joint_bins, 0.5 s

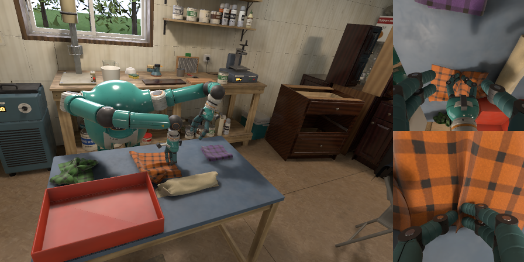R joints 132 5 -81 54 102 -89 -106, 463 204 16, -5 -1 -100, -100 -5 5, 4, tips 0 -10 143, 12 12 145, -12 12 145. L joints 114 108 -65 104 -52 91 30, 447 345 164, 1 -37 -93, 100 2 0, 67, tips 0 43 146, 12 -41 147, -12 -41 147. Torso joints 323. Base. Camera 1330 -113 689, -79 40 -46, 40 91 11

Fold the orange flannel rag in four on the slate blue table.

127 126 129 120 129 126 122 0 128 136 124 128 121 125 128 121 125 128 128 128 128 128 128 128 135 128 128 128 128 128 128 128 128 128 128 128 128 128
